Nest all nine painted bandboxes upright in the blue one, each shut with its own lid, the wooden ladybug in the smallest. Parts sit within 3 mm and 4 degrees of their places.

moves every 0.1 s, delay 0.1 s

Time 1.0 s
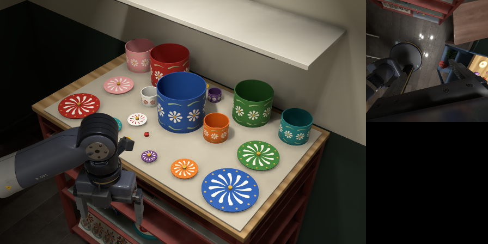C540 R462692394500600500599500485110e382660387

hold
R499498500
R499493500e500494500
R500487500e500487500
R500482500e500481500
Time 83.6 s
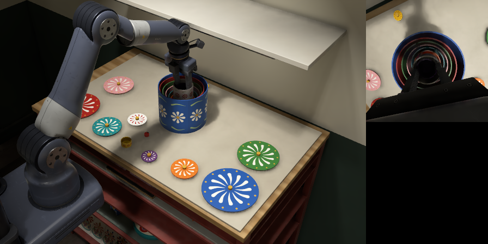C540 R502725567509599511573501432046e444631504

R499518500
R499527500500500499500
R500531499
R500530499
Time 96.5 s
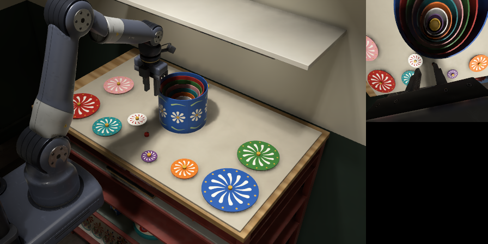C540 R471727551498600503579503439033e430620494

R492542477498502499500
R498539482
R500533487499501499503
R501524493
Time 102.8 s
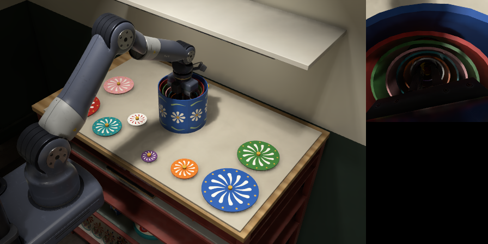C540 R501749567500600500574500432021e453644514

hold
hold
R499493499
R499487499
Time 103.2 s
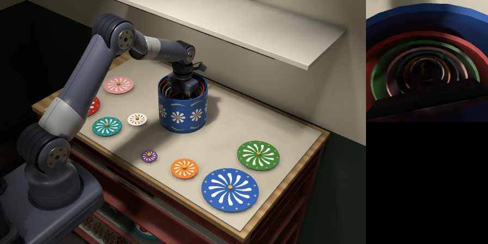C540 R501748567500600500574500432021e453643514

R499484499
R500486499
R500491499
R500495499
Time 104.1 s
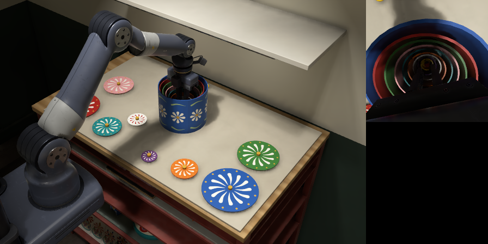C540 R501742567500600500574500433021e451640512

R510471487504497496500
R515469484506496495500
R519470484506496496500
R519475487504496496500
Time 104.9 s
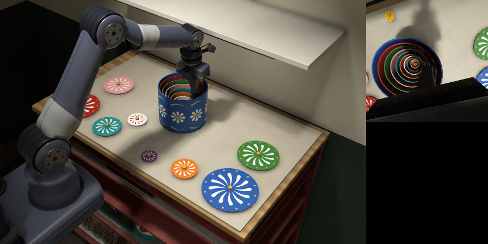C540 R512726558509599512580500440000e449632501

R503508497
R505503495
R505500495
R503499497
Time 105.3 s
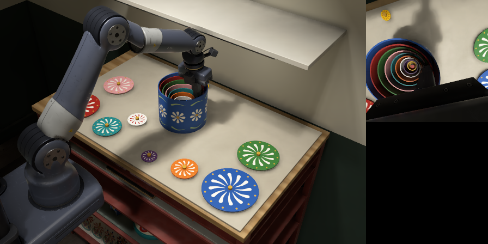C540 R515729557509599512580500440000e451633501

hold
hold
hold
R499498499
hold
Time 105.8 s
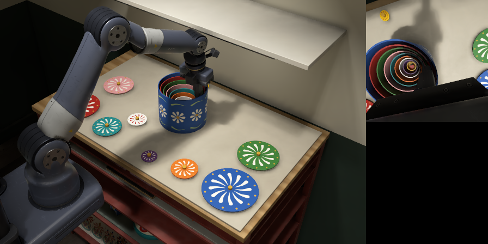C540 R515729556509599512580500440000e451633501

hold
hold
R499489500
R499478502502500499500
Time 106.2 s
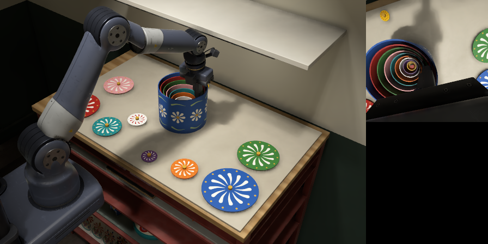C540 R515729556509599512580500440000e451633501

R499472510505500496500
R498473518507501494500
R498480528510502492500
R499490534512502491500
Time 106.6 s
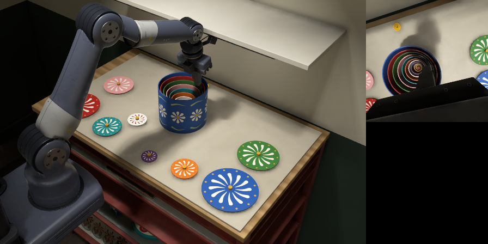C540 R515717564517596521579499439000e446629499

R499498540514502489500
R500505544514502489510
R501512546513503491500
R502519546511503493519
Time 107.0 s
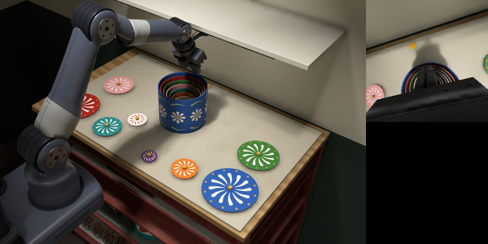C540 R515718580531588536577499436008e444629502

R502526544508503495500
R503529541504504498513
R505532540501505501500
R507531538498504503500
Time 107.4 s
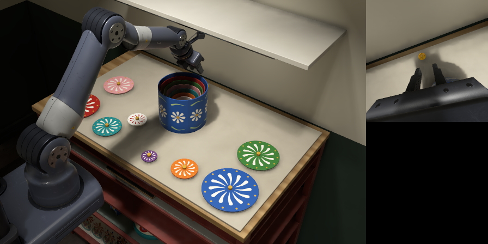C540 R517731602537583541573502431031e448643518

R511528533495503505500
R514526529493503506500
R514523522493502506500
R513520515494501505500
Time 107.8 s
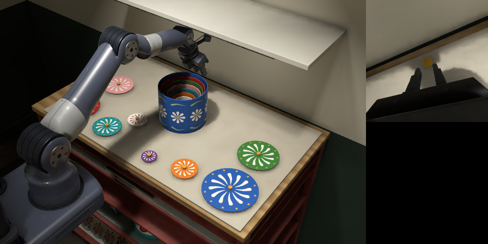C540 R521742614532589533570501428031e454660528

R510515508496501503500
R506512504498501502500
R502506501
R501503500
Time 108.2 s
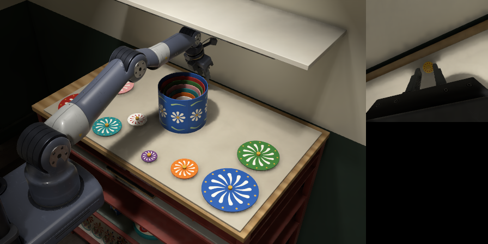C540 R525749617528592527569500427031e458681534

R500500499
hold
hold
hold
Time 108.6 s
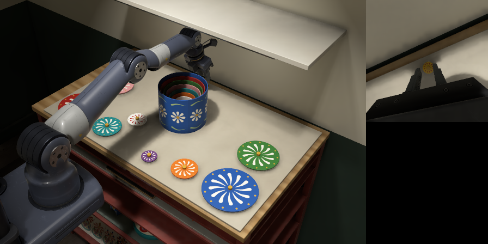C540 R525750617528592527569501428031e458682534

R500510499
R500521500500499500493
R500523499
R500515499
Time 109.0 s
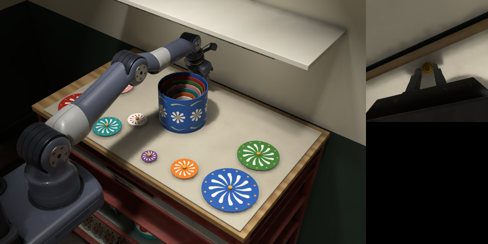C540 R525757618528592527570500428024e459686535

R500507499
hold
hold
R499499498500500500482
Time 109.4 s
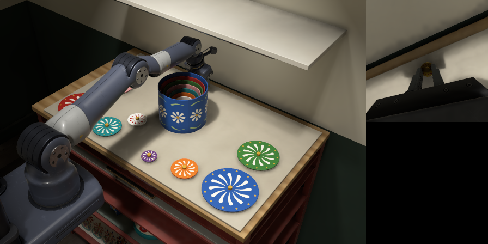C540 R525759618528592528570500428024e459687535

hold
R500499499
hold
hold
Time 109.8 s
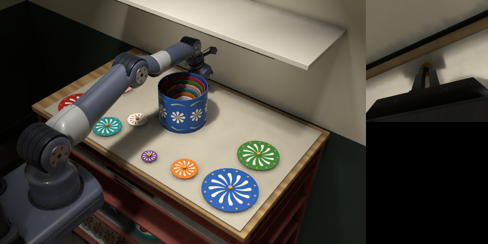C540 R525759618528592527570500428012e459687535

hold
R495491498
R488482497500501500500
R478478495500502500500
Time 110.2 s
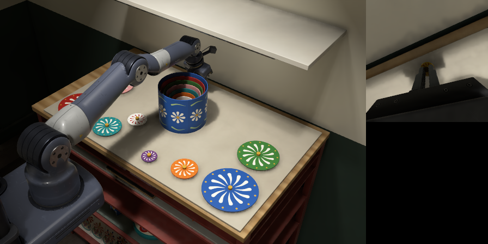C540 R524757617528592528569500428012e459685535

R468481493500503500500
R460485491500504500500
R457491488499505500500
R456498487499505500500
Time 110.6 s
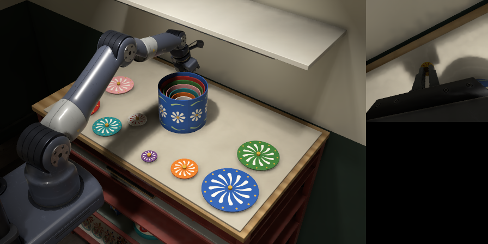C540 R509750614530592526566500424012e451666533

R459504487500504500500
R465509487500503500500
R475512488500502500500
R485514491
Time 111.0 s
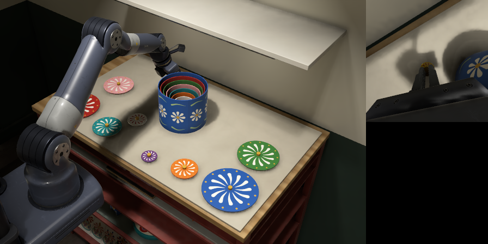C540 R492753609532592524561500421012e441653531

R491513494501501501500
R495510497
R498507498
R500504499
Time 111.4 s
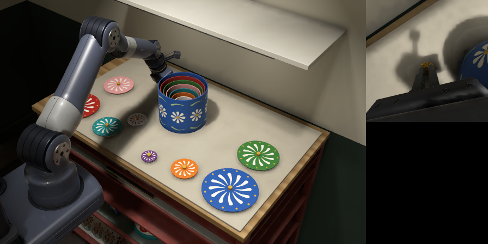C540 R489758607531592524560501420012e440654532

R500502499500500500510
R500500499500500500507
hold
R500499499
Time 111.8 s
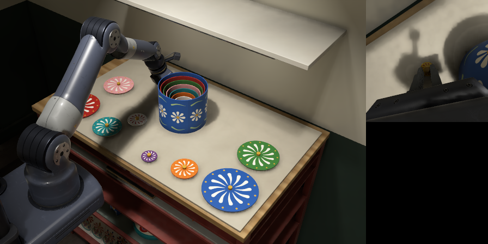C540 R489758607531592524560501420019e440654532

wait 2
R500488499
R499478499499498501500
R499476499496495504500
R500482498493493506513
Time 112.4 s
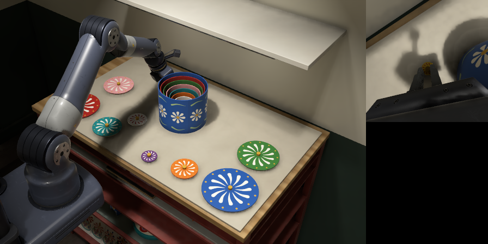C540 R489754608530592524561500421019e440652531

R501490499491491508500
R500496499490490509500
R500500499491490509500
R500501498493492508500
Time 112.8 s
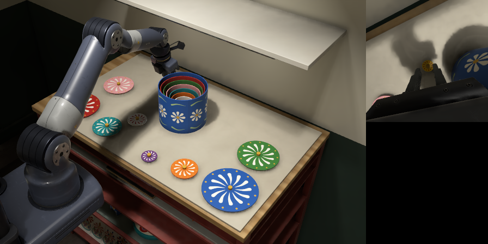C540 R489749608515598514572498431032e444657532

R500501498495494506500
R500501499497495504500
R500501499
R500502499500500501500
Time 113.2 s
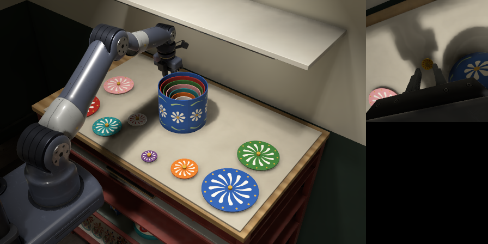C540 R489750608506599508578500438032e446662534

hold
R500500499500500500500
hold
hold
R500509499
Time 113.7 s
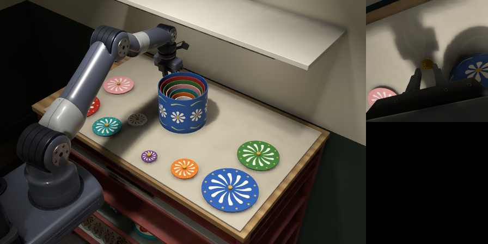C540 R489751608506599508578500437032e446662534

R501519498500500500493
R501521498
R500514499
R500507499
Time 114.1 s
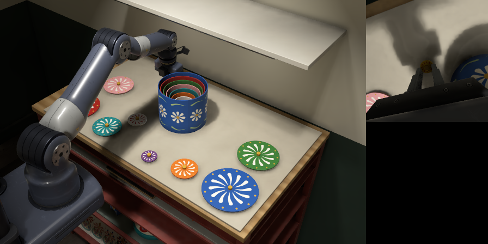C540 R490758607506600508578500437025e447666535

hold
hold
R500499499500500500482
hold
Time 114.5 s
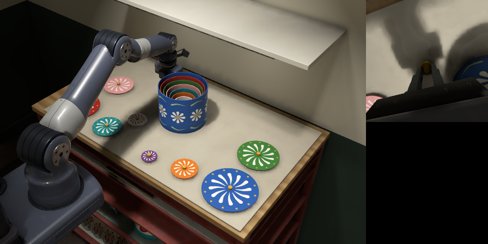C540 R490759607506600508578500437025e447666535

hold
hold
hold
hold
R496488497501500499500
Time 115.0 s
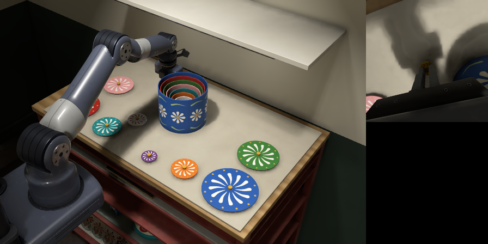C540 R490759607506600508578500437012e447666535

R492476495
R485465491503501498500
R480462485505501497500
R478458479506501496500
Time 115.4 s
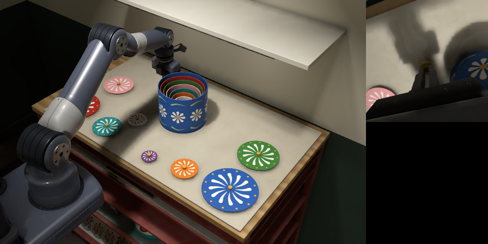C540 R485749605509599511577500437012e442651529

R480457474505501496500
R487455473503502498500
R496454474
R506457474500502501500
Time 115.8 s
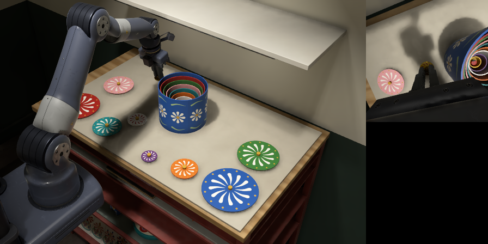C540 R478730594514598518576501435012e434633515

R514463473498502502500
R522478470497501502500
R530494467497501503500
R533511467496502503500
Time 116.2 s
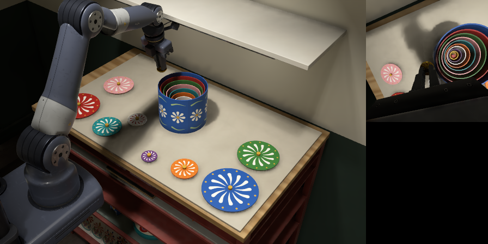C540 R483717584512598515575501434012e434629508

R533525469496502502500
R528534474497501502500
R522538479497501502500
R515536485
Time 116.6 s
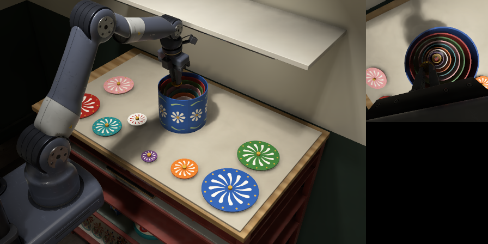C540 R498729570507599510573501432012e445633508

R510531490499500500500
R506523494499500500500
R503517496
R501509498
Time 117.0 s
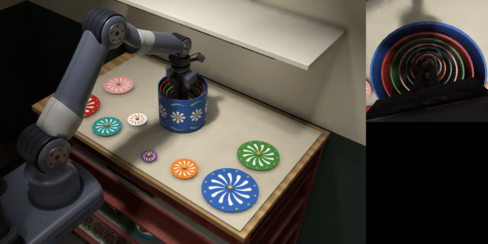C540 R502741567507600507573500432012e449638510

R500504498
hold
hold
hold
